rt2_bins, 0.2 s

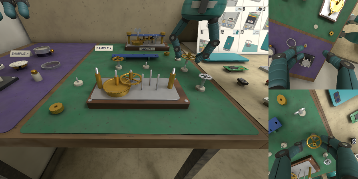R 512 -158 52, -1 1 -100, -42 -91 -1, 37, tips 0 -26 145, 12 28 147, -12 28 147. L 423 222 162, -1 -1 -100, -96 -29 1, 51, tips 0 34 146, 12 -33 147, -12 -34 147. Base. Head 0 37. Camera 188 0 167, 80 0 -60, 0 -100 0

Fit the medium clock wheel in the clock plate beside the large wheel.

0 125 132 146 128 128 122 187 128 128 128 128 128 128 128 128 128 128 128 128 128 128 128 152 128 128 128 128 128 128 128 128 128 128 128 128 128 128
